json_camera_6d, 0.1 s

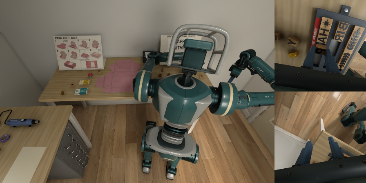R 659 -75 965, 1 68 73, -69 53 -49, 42. L 419 -112 1124, 0 69 73, 4 73 -69, 25. Base. Camera 801, -1 -69 -72
{"right": {"position": [0.659, -0.075, 0.965], "rotation": [0.725, 0.500, -0.474, -0.689, 0.531, -0.493], "gripper": 0.042}, "left": {"position": [0.419, -0.112, 1.124], "rotation": [0.999, -0.030, 0.023, 0.038, 0.726, -0.686], "gripper": 0.025}, "base": [0.000, 0.000, 0.000]}

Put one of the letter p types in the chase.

{"right": {"position": [0.659, -0.075, 0.965], "rotation": [0.725, 0.500, -0.474, -0.689, 0.531, -0.493], "gripper": 0.042}, "left": {"position": [0.419, -0.109, 1.127], "rotation": [0.999, -0.030, 0.023, 0.038, 0.726, -0.686], "gripper": 0.019}, "base": [0.000, 0.000, 0.000]}
